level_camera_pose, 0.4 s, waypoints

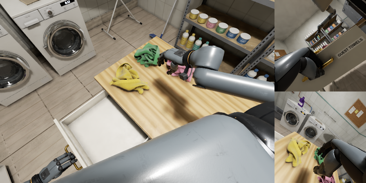R 133 479 407, -13 98 17, -59 -22 78, 40, tips 17 19 124, 26 75 125, 6 75 125, -15 75 121. L -334 766 24, 54 70 48, -51 72 -48, 4, tips 16 -37 124, 24 -58 125, 6 -58 125, -14 -59 122. Base. Head -22 60. Camera 1484, 0 87 50, 100 0 0
R533620352487598517441478578040t500500500i500500500m500500500r500500500 L417691256554570548449572452004t500500500i500500500m500500500r500500500 B500500500 E500500

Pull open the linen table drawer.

L416691256553570548449572452009t500503499i500495499m500496499r500497500
